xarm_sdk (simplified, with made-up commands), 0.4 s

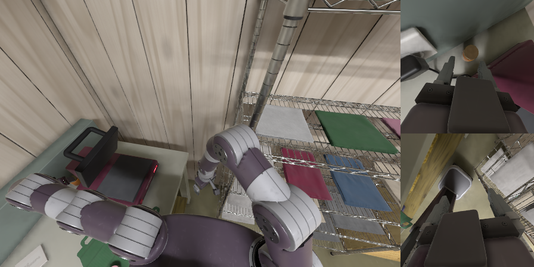R 333 46 120, 3 3 -100, 77 -64 0, 94. L 233 804 93, 49 39 -78, 72 -68 11, 57. Base. Camera 20 18 868, 67 11 -74, 16 -99 0
right.set_servo_cartesian([333.3, 45.7, 119.7, 179.8, -2.1, 50.6])
right.set_gripper_position(846)
left.set_servo_cartesian([233.4, 803.7, 93.2, 172.0, -37.6, 51.4])
left.set_gripper_position(512)
base.move(0.0, 0.0, 0.0)

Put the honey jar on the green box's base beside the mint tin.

right.set_servo_cartesian([333.2, 45.5, 119.6, 179.8, -2.1, 50.6])
left.set_servo_cartesian([250.4, 812.7, 74.2, 171.9, -38.1, 52.0])
base.move(-0.1, -0.1, 0.0)
